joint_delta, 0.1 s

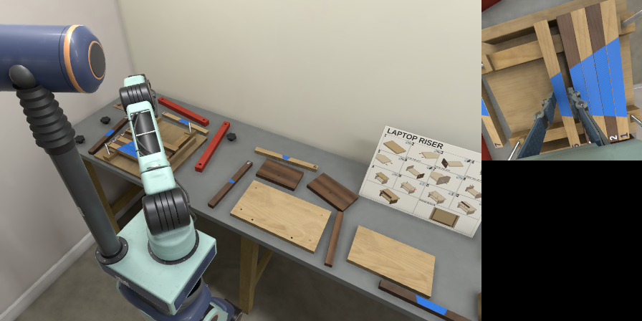R joints -51 61 -5 55 5 65 136, 471 492 68, 0 0 -100, -100 0 0, 30. Torso joints 401. Base. Camera -328 -409 991, 64 34 -68, 48 -88 2

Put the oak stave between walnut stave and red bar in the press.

R501451495547497502493506 B500500500
